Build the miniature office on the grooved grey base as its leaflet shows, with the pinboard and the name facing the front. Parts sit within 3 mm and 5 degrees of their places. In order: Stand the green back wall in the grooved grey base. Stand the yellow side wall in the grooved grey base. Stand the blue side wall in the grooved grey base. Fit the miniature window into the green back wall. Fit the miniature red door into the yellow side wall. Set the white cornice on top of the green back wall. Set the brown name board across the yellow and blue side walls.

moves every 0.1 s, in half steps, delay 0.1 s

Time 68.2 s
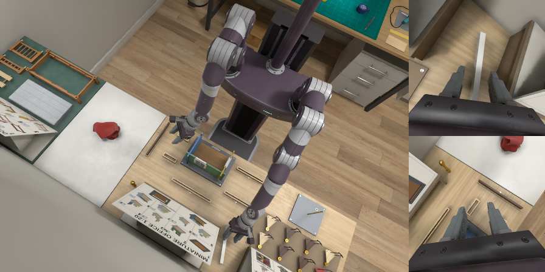C568 R486780360446583485479503598043e530669393 L558820246462579451407470523049e602729322

R433498585500536500500
R439500591500534500500
R445500594503534500500
R450498596503534500500
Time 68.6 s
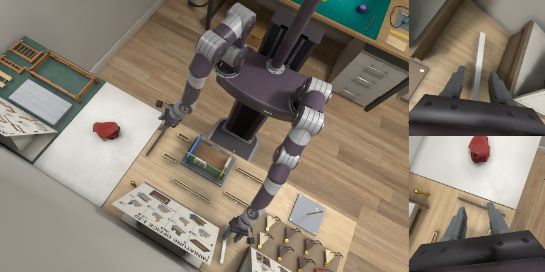C568 R471780378445584499504504600043e522668400 L558820245462579451407470523049e602729322

R458498600501534501500
R462498602501534501500
R471500604501534501500
R478500605503534500500
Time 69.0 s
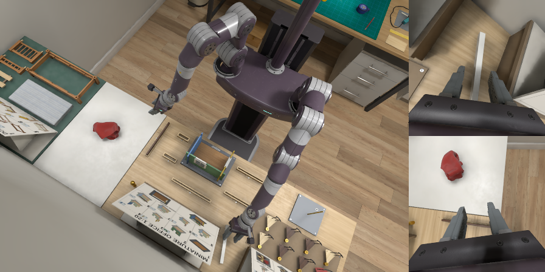C568 R460780399447584513529503596043e515668407 L558820246462579451407470523049e602730322

R485498607501534499500
R490498609500536500500
R496498609501534501500
R505498606503534500500
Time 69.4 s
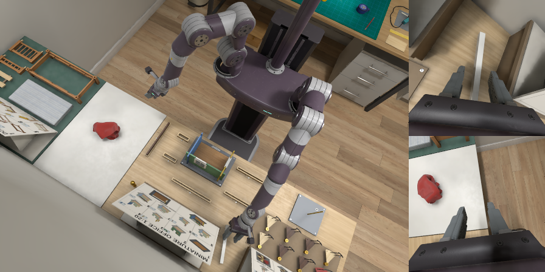C568 R456780423453584526552503585043e510668417 L558820246462579451407470523049e602730322

R509498602503532500500
R511500593503530500500
R509500572501524499500
R506498547501514499500
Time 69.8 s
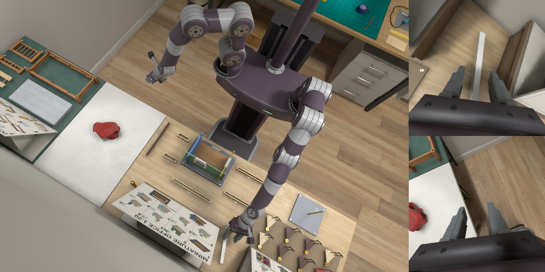C568 R457780445461584537571502571043e508668426 L558820246462579451407470523049e602730322

R503498523501508501500
hold
R503498503
hold
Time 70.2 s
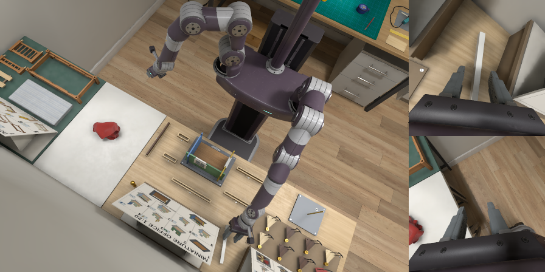C568 R458780451463584540576502565043e507668429 L558820246462579451407470523049e602730322

hold
hold
R504498501 L500498500
hold
hold
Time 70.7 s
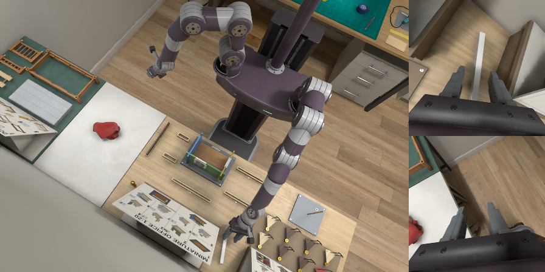C568 R458780451463584540576502565043e507668429 L557820246462579451407470523049e602730322

L501496501
hold
hold
L497508497500498500494
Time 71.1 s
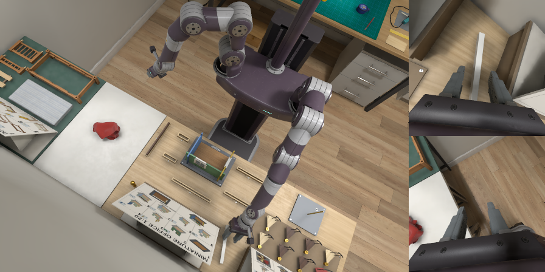C568 R458780451463584540576502565043e507668429 L557820245462579451407470523049e602729322

L491516492500498500481
L487522488500496500500
L484526485
L488520489500498500500
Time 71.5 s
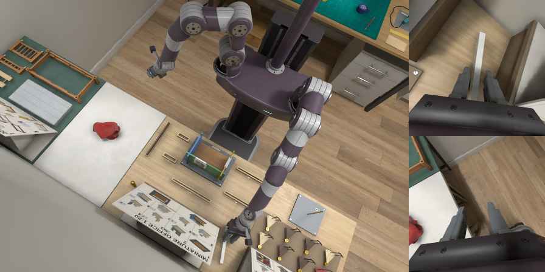C568 R458780451463584540576502565043e507668429 L555823244463579451407470521030e600732319

L494510495
L499502499
L501500501499500501497
hold
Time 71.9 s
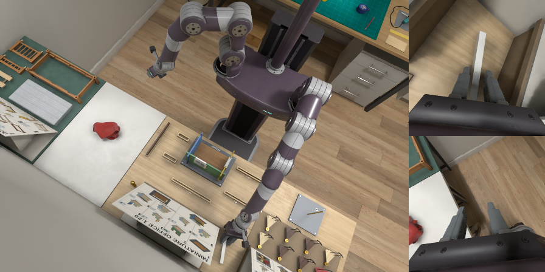C568 R458780451463584540576502565043e507668429 L553827242464579451407470520030e598736317

hold
L501496501500500500470
hold
hold
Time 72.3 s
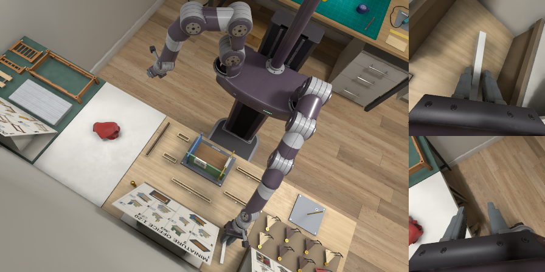C568 R458780451463584540576502565043e507668429 L553827242464579450407470520016e598736318

hold
hold
L503488500
L504476504
L510460515
